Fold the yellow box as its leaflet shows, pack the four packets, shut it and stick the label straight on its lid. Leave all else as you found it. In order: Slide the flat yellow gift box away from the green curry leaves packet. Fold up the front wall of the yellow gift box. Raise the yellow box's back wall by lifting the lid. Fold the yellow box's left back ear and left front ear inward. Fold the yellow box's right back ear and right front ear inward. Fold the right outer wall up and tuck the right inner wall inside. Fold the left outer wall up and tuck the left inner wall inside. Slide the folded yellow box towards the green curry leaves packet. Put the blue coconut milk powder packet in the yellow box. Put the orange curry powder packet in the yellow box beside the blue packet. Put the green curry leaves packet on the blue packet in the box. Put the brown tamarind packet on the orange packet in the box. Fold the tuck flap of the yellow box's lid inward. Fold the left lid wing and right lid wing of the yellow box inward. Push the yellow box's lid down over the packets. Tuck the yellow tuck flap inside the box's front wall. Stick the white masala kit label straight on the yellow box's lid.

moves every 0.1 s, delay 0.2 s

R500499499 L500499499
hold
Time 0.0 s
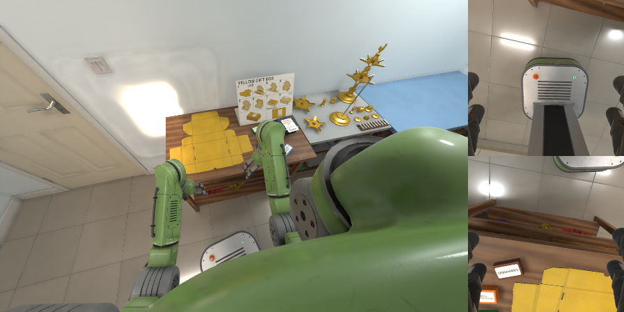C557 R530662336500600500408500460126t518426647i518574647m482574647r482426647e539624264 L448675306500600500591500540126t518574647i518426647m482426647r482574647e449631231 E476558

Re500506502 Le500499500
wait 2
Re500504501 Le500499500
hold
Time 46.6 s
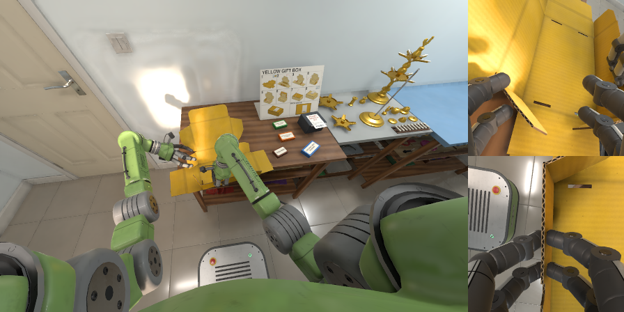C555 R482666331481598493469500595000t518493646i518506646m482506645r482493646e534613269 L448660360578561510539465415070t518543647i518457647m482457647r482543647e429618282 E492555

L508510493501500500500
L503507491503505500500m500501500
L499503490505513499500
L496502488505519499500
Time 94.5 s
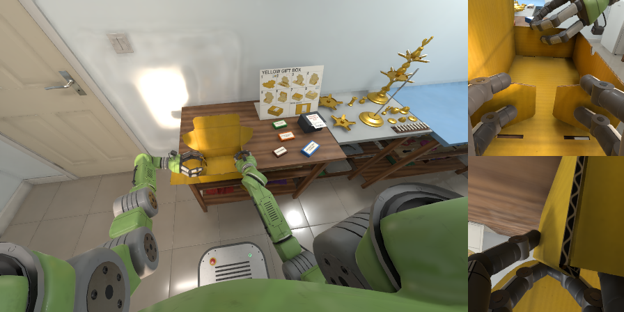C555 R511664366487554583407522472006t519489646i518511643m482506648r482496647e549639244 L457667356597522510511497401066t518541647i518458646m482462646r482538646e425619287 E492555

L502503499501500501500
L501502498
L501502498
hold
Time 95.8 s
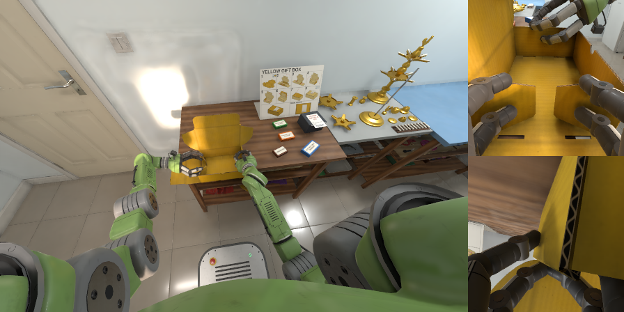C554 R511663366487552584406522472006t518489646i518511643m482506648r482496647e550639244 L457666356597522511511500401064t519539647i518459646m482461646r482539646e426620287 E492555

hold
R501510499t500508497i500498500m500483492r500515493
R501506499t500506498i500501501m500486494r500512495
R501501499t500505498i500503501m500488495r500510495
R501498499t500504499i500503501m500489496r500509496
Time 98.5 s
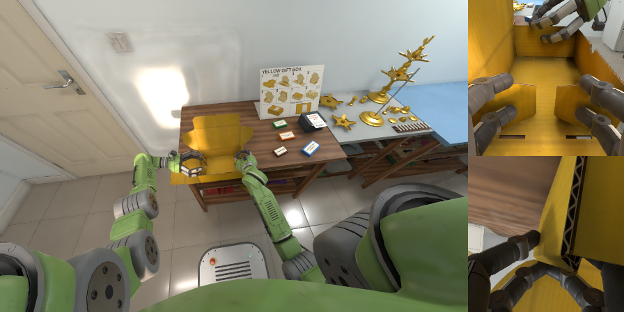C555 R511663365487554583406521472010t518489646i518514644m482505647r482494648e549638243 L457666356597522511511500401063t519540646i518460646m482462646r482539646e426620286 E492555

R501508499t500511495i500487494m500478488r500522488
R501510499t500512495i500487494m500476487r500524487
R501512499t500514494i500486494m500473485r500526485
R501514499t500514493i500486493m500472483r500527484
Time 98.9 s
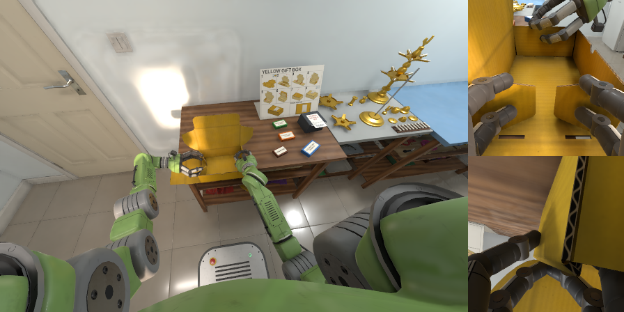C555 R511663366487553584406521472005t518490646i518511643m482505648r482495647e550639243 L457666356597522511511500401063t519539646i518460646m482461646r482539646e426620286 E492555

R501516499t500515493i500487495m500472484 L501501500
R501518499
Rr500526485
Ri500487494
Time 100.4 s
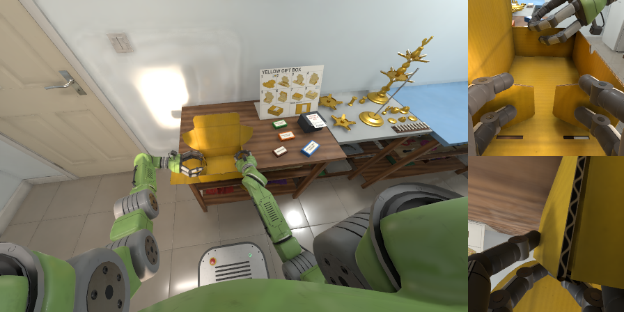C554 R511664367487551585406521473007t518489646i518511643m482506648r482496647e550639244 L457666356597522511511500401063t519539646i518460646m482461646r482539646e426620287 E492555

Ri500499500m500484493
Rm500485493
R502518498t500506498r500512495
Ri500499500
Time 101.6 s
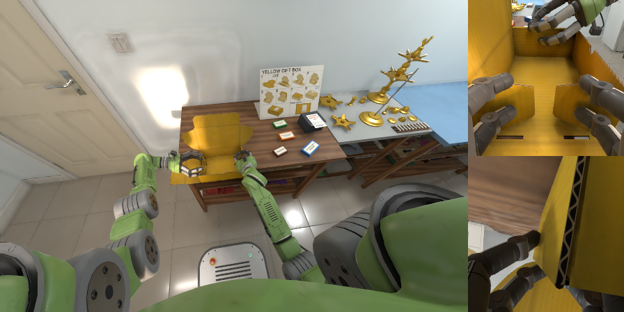C554 R511664367487552585406521473008t518488646i518512644m482507648r482496646e550639244 L457666356597522511511500401063t519539647i518460646m482461646r482539646e426620287 E492555

R501497498497501501500t500499500i500502501m500501500r500498500
R502495498495504504500t500498500i500503501m500501499r500497500
R502494499494507507500t500498499i500503500m500502499r500497500
R502495500493508509500t500493500i500509501m500509499r500490500
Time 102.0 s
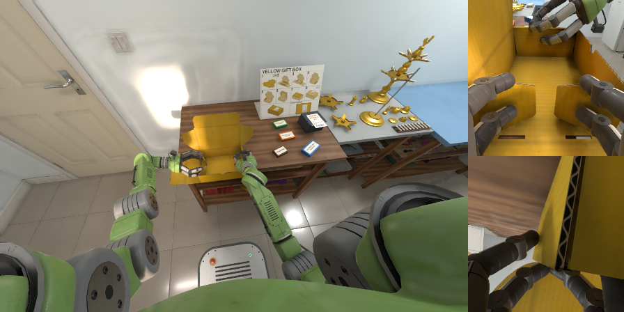C555 R511663365488556582405518474012t518486646i518514644m482510649r482494646e549638244 L457666356597522511511500401062t519540646i518462646m482462646r482539646e426620286 E492555

R502497500492508509500t500488500i500515502m500516499r500482500
R502499499490507508500t500491500
R502501499487506505500t500496500i500507501m500508499r500489500
R502504498484504501500i500501500
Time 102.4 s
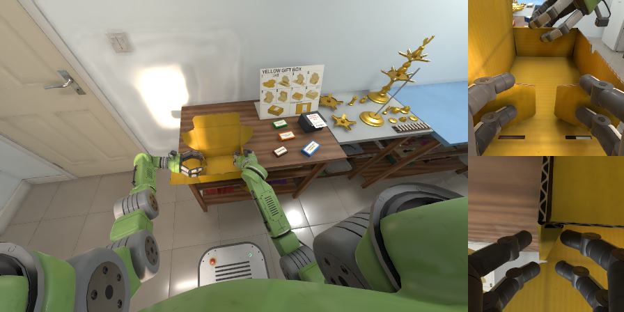C555 R512662365490564576401503484035t518476646i518527646m482522647r482480646e548637247 L457666356597522511511500401062t519540646i518462646m482462646r482539646e426620286 E492555

R502506498481502499500i500498500
R501508498479500498500i500497500 L501501499500500500500
R501508498479500497500
R501508497479500497500
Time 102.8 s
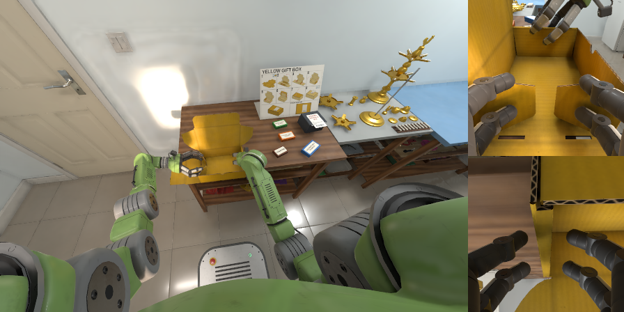C555 R512665364492581557401499487036t518475646i518527646m482525647r482475646e543634258 L457666356597522511511500401062t519540646i518461646m482462646r482539646e426620286 E492555

R501507497480500497500
R501504498487499498500
hold
hold
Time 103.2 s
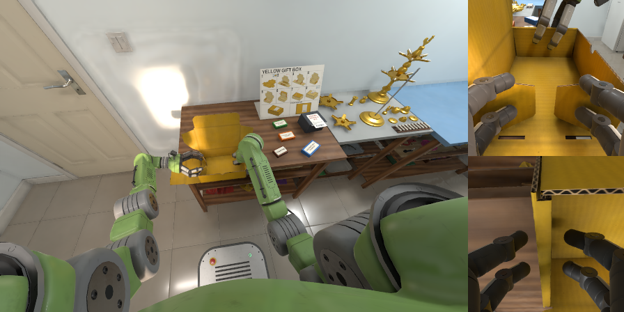C555 R512669362495594534401500487035t518475646i518526646m482525647r482475646e540630270 L457666355597522510511500401062t519540646i518462646m482462646r482539646e426620285 E492555

hold
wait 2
R501499499
hold
hold
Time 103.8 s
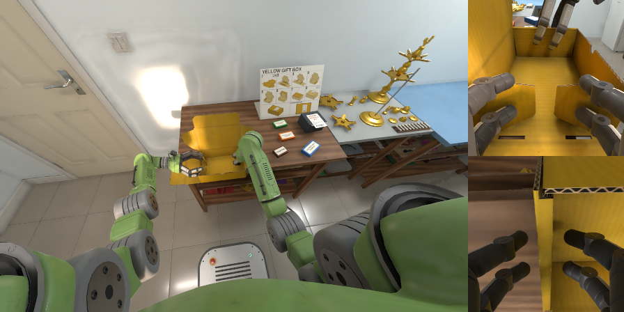C555 R512668362495594534401500487035t518475646i518526646m482525647r482475646e540629270 L457666356597522510511500401062t519540647i518461646m482462646r482539646e426620285 E492555

hold
R501500499500501500500t500504500i500496500m500495500r500505500
R501500498
Rt500504500i500496500m500495500
Rt500504500i500496500m500495500r500505500
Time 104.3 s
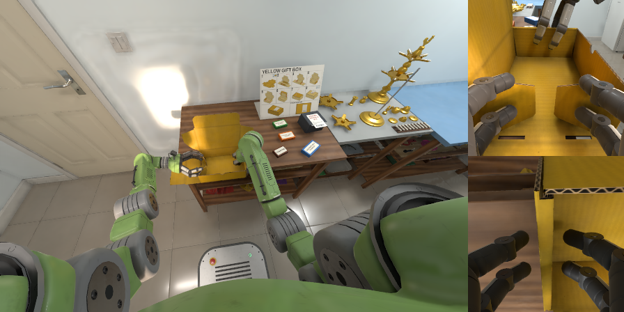C555 R513668362496594534401500487029t518478646i518523646m482522647r482478646e540629270 L457666356597522510511500401062t519540647i518461646m482462646r482539646e426620285 E492555

Rt500504500i500496500m500495500
Rt500504500i500496500m500495500r500505500
Rt500504500i500496500m500495500r500505500 L501499499
Rt500504500i500496500m500495500r500505500 L500497499
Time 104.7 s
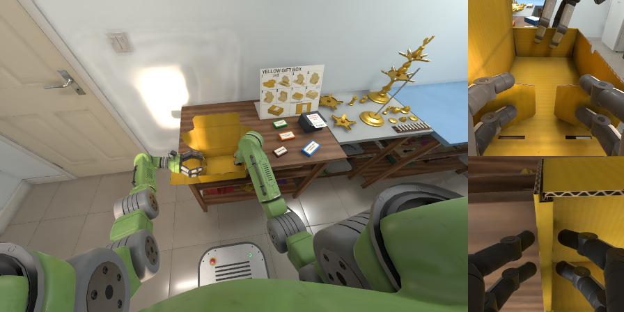C555 R513668362496594534401500487020t518483646i518518646m482516647r482483646e540630270 L457666356597522510511500401062t519540647i518461646m482462646r482539646e426620286 E492555

Rt500504500i500496500m500495500r500505500 L494496498500499503500
Rt500504500i500496500m500495500r500505500 L485496497500499505500
R501499497t500499500i500496500m500495500r500499500 L477496495499500507500
R501499496500499500500t500499500i500496501m500499500r500499500 L472497494499500508500t500501500i500499500m500498500
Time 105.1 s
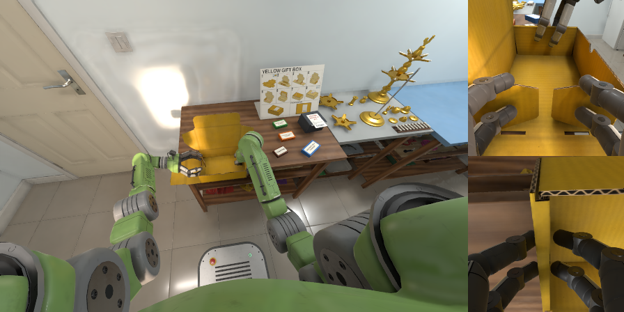C555 R513668362495594534401500487010t518488647i518513646m482511647r482488647e540629270 L452665355596527511511500401063t518540647i518461646m482461646r482539646e425620284 E492555

R501500495i500496500 L469498494499499509500
R501500495i500495500m500500499 L470499493499499511500
R502500495500499500500t500504498i500493497m500492496r500508497 L477503488498499515500i500499500
R502500496t500513494i500481490m500479490r500521490 L486506484497498517500
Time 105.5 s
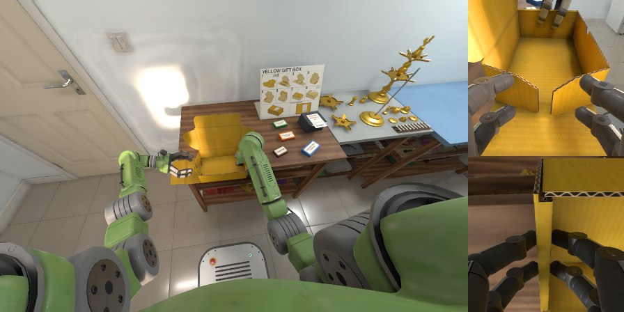C555 R513668360495594534401500487009t518486647i518511647m482510647r482486647e540630268 L441665353592539512512500401064t518540647i518460646m482460646r482540646e422617282 E492555

Rt500521490i500471483m500470483r500532483 L495505488498498511500
R501499498t500522489i500469481m500469481r500534480
hold
L500500500500501500500
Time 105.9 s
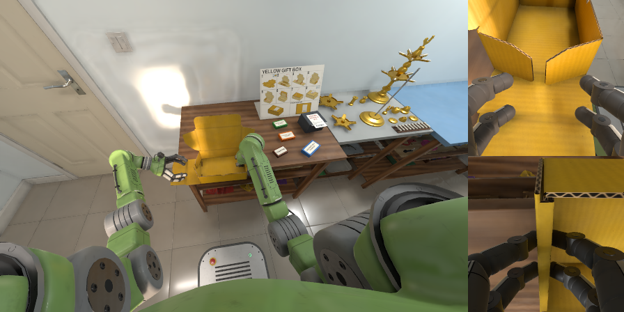C555 R513668359495594534401500486003t518489645i518509646m482507645r482488646e540630268 L437667349584553513515500401064t518540647i518460646m482460646r482540646e424619277 E492555

hold
hold
hold
hold
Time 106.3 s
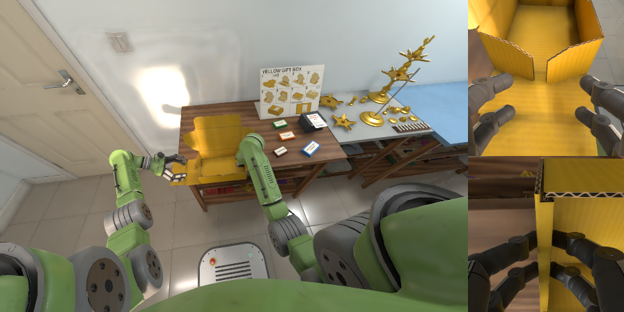C555 R513669359495594534401500486003t518489645i518509646m482507645r482488646e541630267 L437668348584553512514500401064t518540647i518460646m482460646r482540646e424619277 E492555

R501499499 L501499499
R501498499 L502499499
hold
hold
hold
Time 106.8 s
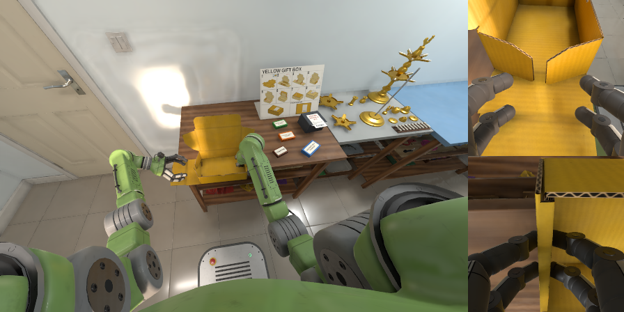C555 R513668359495594534401500486003t518489645i518509646m482507645r482488646e540630267 L437668348584553512514500401064t518540647i518460646m482460646r482540646e424619276 E492555

R500500499500499500500e500494499 L508508500499500506500e507500498
R500500498500498500500e501494498 L516516502499499511500
Re501499499 L521513502499499510500e511505495
R502500498500498500500e500501501 L522505502e514506495
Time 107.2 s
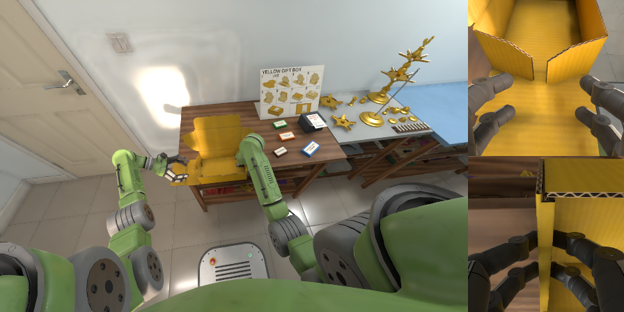C555 R513670359495594533401500484003t518489645i518509646m482507645r482488646e541629267 L441674349579561512515500401064t518540647i518460646m482460646r482540646e427621275 E492555

Re500500500 L522500503500500503500
L521500502500500502500
L513499501
hold
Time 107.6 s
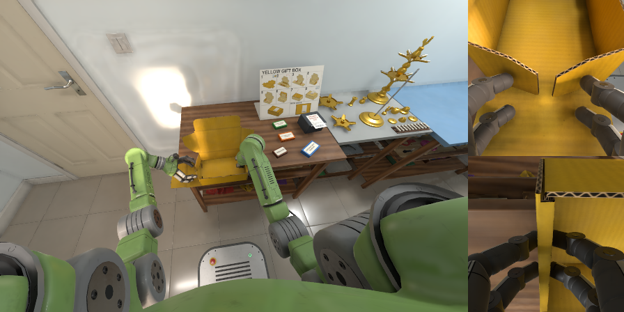C555 R513669359494594533402500483003t518489645i518509646m482507645r482488646e541630267 L450674350576564511514500401064t518540647i518460646m482460646r482540646e432623273 E492555

L501499499
hold
R500499499
L501499499500500501500t501500500
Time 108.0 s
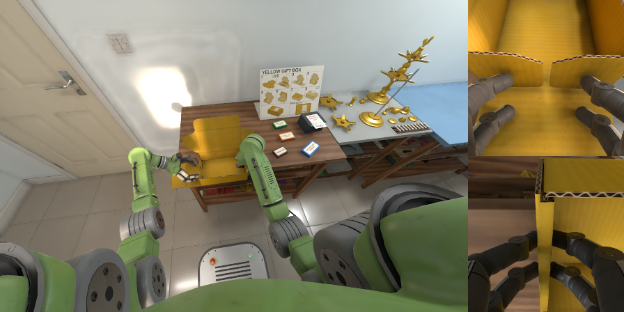C555 R513669359494594533402500483003t518489645i518509646m482507645r482488646e541630267 L450674350576564511515500401064t518540647i518460646m482460646r482540646e433623273 E492555

R497489498501500497500 L499500499500500500500
R490472497502500491500 L497502498500500498500
R483460497502500487500 L495502497501500497500
R479458496502500485500 L493502497501500496500
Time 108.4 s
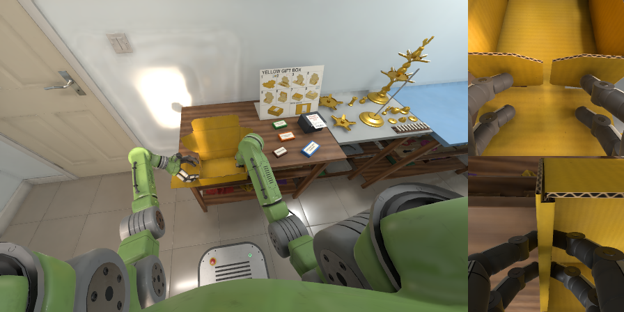C555 R511664358500594535402506483003t518489645i518508646m482507646r482488646e539628268 L449674350576563511515500401064t519540646i518460646m482460646r482540646e432623273 E492555

R477459496503500485500 L492502497501500495500r500501500
R474460495503500485500 L492502497501500494500i500499501m500500501
R471462495502500485500m500467479r500531482 L491503497501500493500r500501501
R468465495502501486500 L490503497501500492500t499500501
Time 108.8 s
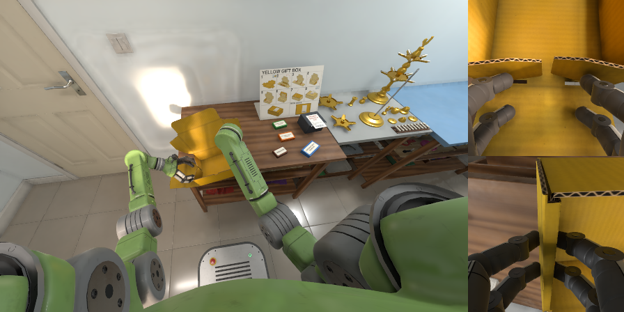C555 R501645357523589538407531483003t518489645i518509646m482509646r482489646e530621274 L446674350582556513515500401065t519540646i518459647m482459647r482540646e429623275 E492555

R465468494502501486500 L489503496501500492500t499500500
R463470494503500486500 L489503496501500492500
R462472494503500486500 L489503496501500491500r500501500
R461476493503500486500e463464507 L490503496501501491500
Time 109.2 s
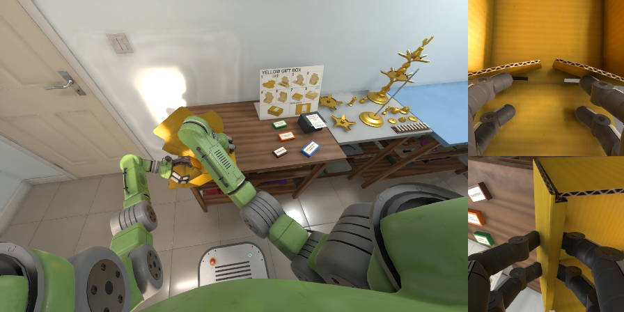C555 R487632355543581541416552485003t518490645i518509646m482510647r482490646e515610280 L441674349588545514515500401065t518540647i518459647m482460647r482540647e425621277 E492555

R469482494502500490500i500469480r500528483e472466504 L493503496501501493500i500501499e488496509
R484491496501500496500e486482501 Le495501503
R498498498501500500500e497498500 L492501495500500501500t501501500
Re501501500 L477493493500500504500
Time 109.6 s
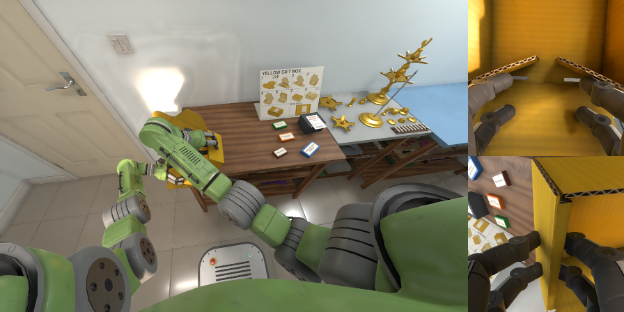C555 R477627353553574542424563485003t518490645i518509646m482510647r482491645e504599282 L439675349592537514515500401064t518540647i518460647m482460647r482541647e421620281 E492555

L465483491499496506500i500499500m500500499
Rt500519490m500464476r500528484 L460471491498490506500
R509506499500500504500 L462464489499486507500
R525513502499500510500 L464461488501484508500
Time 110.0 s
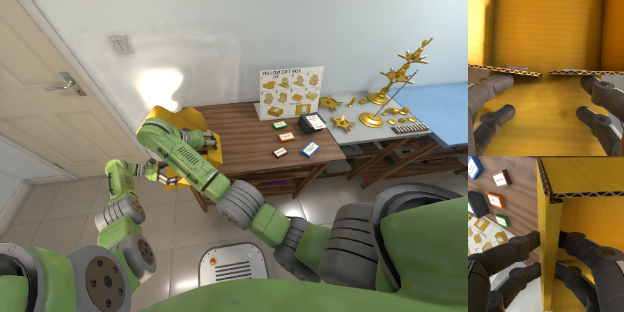C555 R477628353552574543423562486003t518490645i518509646m482508646r482489646e505599281 L424667346587544522525500403065t519541646i518460646m482460646r482541647e417618276 E492555

R538519504498500513500m500466477r500530483 L474468486508489511500r500499500
R542523505498500514500 L487480483519497516500
R539525506498500514500 L497493480529505521500
R534527505498500514500 L502501478534510524500
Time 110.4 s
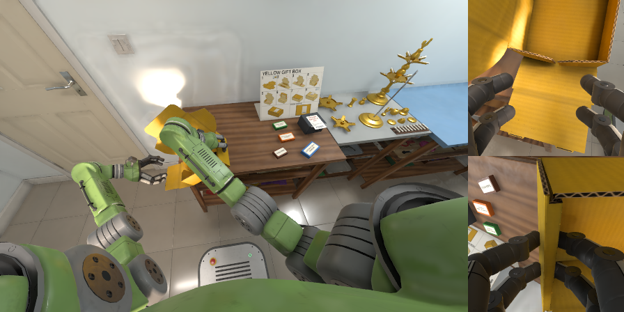C555 R491637355537584540413546484003t518490645i518509646m482508646r482489646e517608278 L413656340574553542534524409065t519541646i518460646m482460646r482540647e422619263 E492555

R531529504498500514500 L503504477537512526500
R529531503498500514500 L505506477538513527500
R528533503498500514500 L506506476538513527500
R526535503498500515500 L506505476538513528500
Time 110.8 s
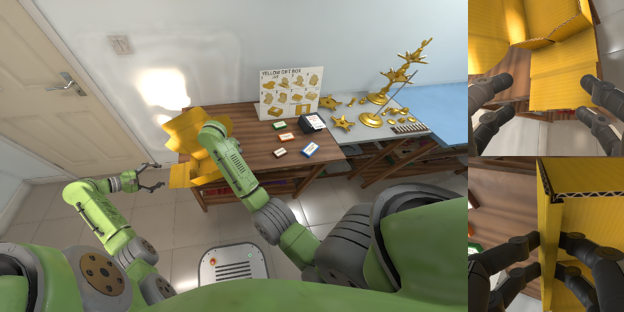C555 R502648357521590538406529483003t518490645i518509646m482508646r482489646e531617273 L414658332563553558505571430065t519541646i518460646m482460646r482540647e435629248 E492555

R523536503498500514500 L505505477538512528500
R519535502498500513500 L505506478538513527500
R514531501499500511500 L504505483530510521500
R509524501499500508500 L502502492515505511500
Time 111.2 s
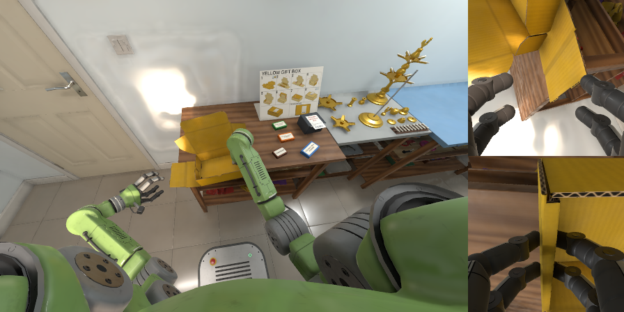C555 R512666359500594534402506483003t518490645i518509646m482508646r482489646e539623268 L415660322555537575459590486065t519541646i518460646m482460646r482540647e446636238 E492555

R505515500499500505500
R502507499 L500500499
hold
hold
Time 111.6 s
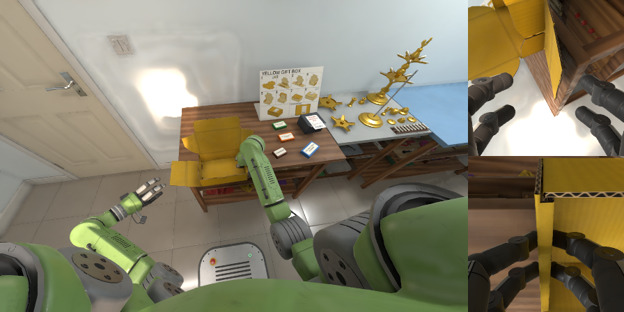C555 R513671359494594534401500483003t518489645i518509646m482508646r482489646e541626266 L415661321555534576453588494065t519541646i518460646m482460646r482540647e449637237 E492555

hold
L508518496503494496500t500494500i500506500m500506500r500494499
L514537494506489493500t500489500i500511500m500511500r500489499
L516545494506489490500t500492500i500508500m500508500r500493500
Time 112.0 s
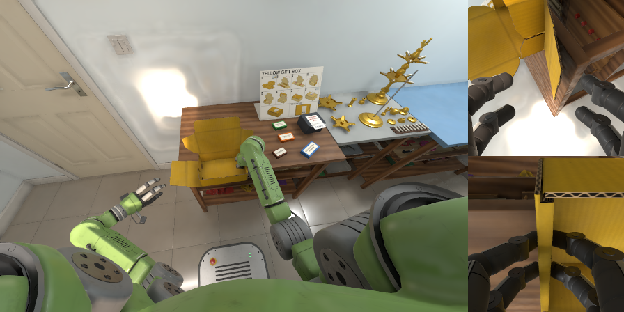C555 R513671359494594534401500483003t518489645i518509646m482508646r482489646e541626266 L417666320552530580457590494059t519538647i518463646m482462646r482537646e451637236 E492555

L514545496505491488500t500494499i500510499m500510499r500490499
L510543501504495487500t500498500i500501500m500501500r500499500
L505539508502498488500t500498500i500503500m500503500r500497500
L500524522501499492500t500489498i500515497m500515497r500486497
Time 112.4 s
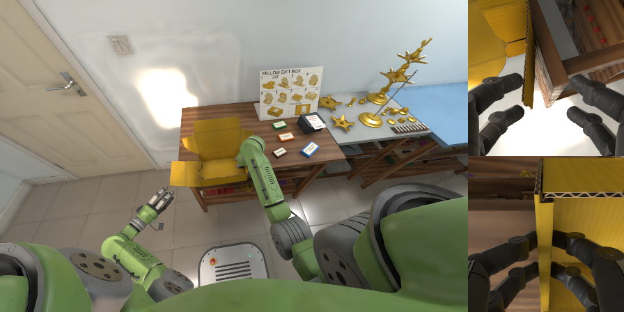C555 R513671359494594534401500483003t518489645i518509646m482508646r482489646e541626266 L421682320547517586472596496043t519530646i518471646m482471646r482529646e454640234 E492555

L498508533t500499500i500501500m500501500r500499500
L503492527499500504500t500495499i500506499m500506499r500494499
L511481513498500509500t500504501i500493502m500493502r500506502
L518475504498500511500i500495501
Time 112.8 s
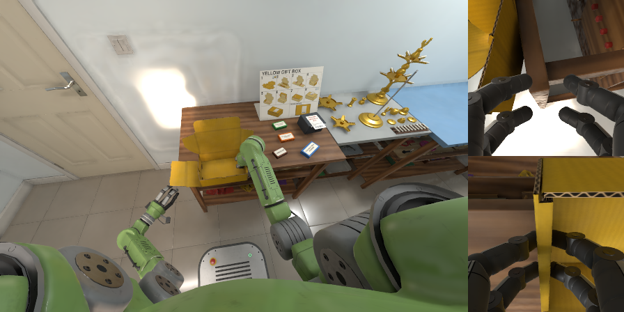C555 R513671359494594534401500483003t518489645i518508646m482508646r482489646e542626266 L423687332548515587476597497031t519525645i518478645m482477645r482523645e448642237 E492555

L520474502498501512500m500495501
L521475503497503511500i500497500
Rt501520490i500470482r500532481 L520477504497505511500i500497500
L518478507497511511500
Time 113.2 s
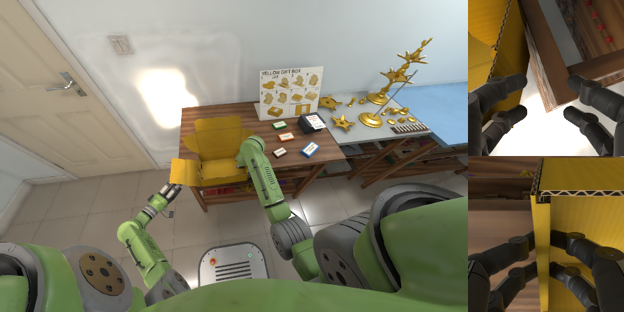C555 R513671359494594534401500483003t518489646i518508645m482507645r482488647e541626266 L431676333547527584460591493039t519528646i518473646m482472646r482527647e455639231 E492555

Ri500471483m500468480 L516478512496517511500
L514479517493522510500i500498501
L512481521491524508500
Rt500521489i500472484m500471482r500534480 L511483524489522504500
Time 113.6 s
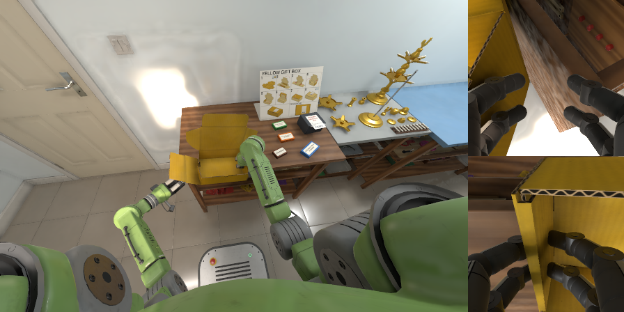C555 R513671359494594533401500483003t519488646i518507645m482505644r482486647e541626266 L438668339561541567445584499041t519528646i518471647m482472646r482527647e450638235 E492555

L512483524487518500500
L513484521486513497500i500499500
L515485518487509495500i500499500
Rt499522488i500473485m500473483r500537478 L518489511490506494500
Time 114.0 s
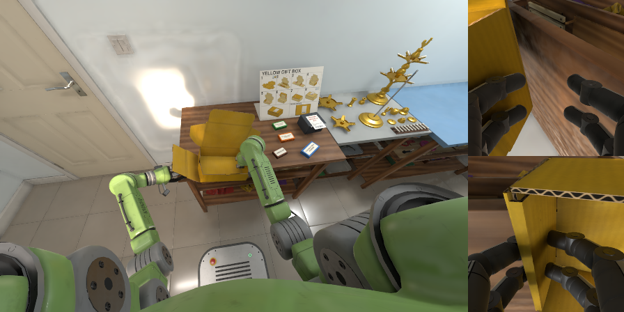C555 R513671359493594533401499483004t519488647i518507645m482504644r482485648e541626266 L444662347576550542446584497039t519528646i518473647m482472646r482527647e438634253 E492555

L521495505493504495500
L522501503495503498500i500497500
L522505503496504502500i500494501
Rt500523487i500474486m500474484 L518507503496504508500i500490502
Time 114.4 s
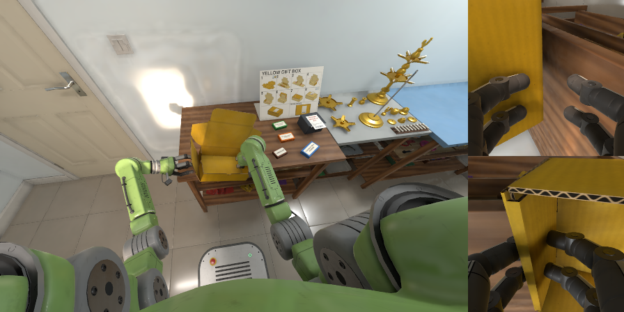C555 R514671359494594533401499483004t518487647i518507645m482504644r482484648e541626266 L452661350581550532450586492032t519528646i518479644m482472646r482527647e436631261 E492555

L514508502496503514500i500486504
R495498499501499500500i500478488m500477486r500538477 L513510501496502519500i500482505m500496502
Ri500474483m500475483r500538478 L512513501496501520500i500478506m500492504
L513516500496500519500i500474507m500489505
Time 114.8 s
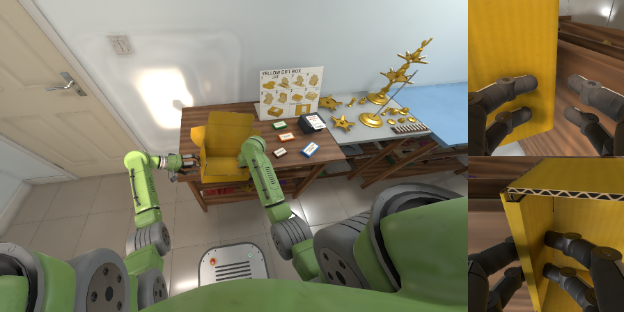C555 R515671359496594534401502484003t518485647i518504644m482502644r482483648e542626266 L455664351569568525432573490026t519528646i518486642m482481643r482527647e438630263 E492555

L514518500496500518500i500470507m500485506
L516517501496500520500i500469505m500484504
Ri500480486m500479485 L518516501496500523500i500468503m500484503
L521515501495500525500i500466502m500482503
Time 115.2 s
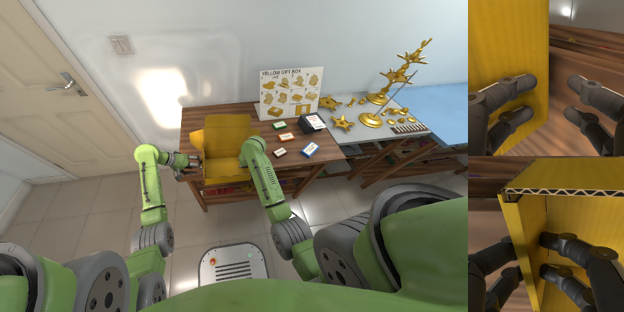C555 R517671359498594534401503484003t518480648i518498642m482497642r482479648e542626266 L455668351553582522418556488029t519528646i518483646m482480646r482527647e442630264 E492555

L522515501495500526500i500463502m500479503
L522513502495500527500i500460501m500474503
Rt500537484i500488491m500485489r500547476 L523512502496500525500i500458500m500472503
R500500500500500500500 L501500500500500499500i500457499m500471502
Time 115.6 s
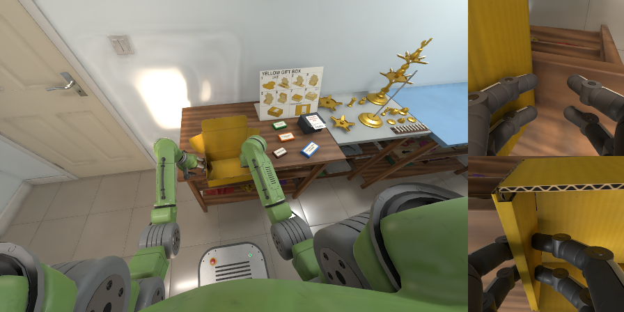C554 R518671360499594534401505484003t518471650i518491637m482491638r482471650e542626266 L455672352520596518404523485028t519528646i518483646m482483646r482527647e447629266 E492555

R499500500i500492495m500489492r500551475 L500501499500500493500i500455499m500469502
R495500500 Li500463496m500475500
L507501501i500473496m500486499
Li500476497m500489499
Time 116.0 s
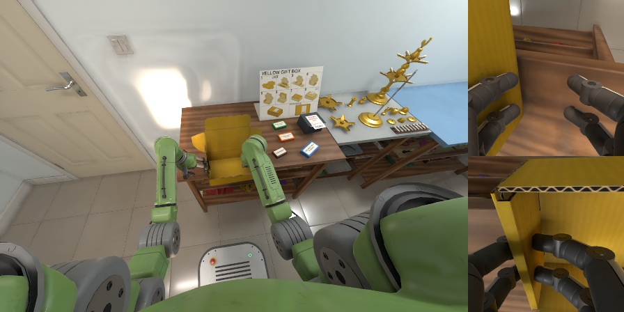C555 R520671359502594534401508485002t518476649i518494637m482493638r482475650e542626266 L453672351525595518405528486049t519528646i518463648m482463648r482527647e446629265 E492555

Li500479497m500492499
Li500481498m500494499
Li500483498m500496499
L507502500i500484499m500496500
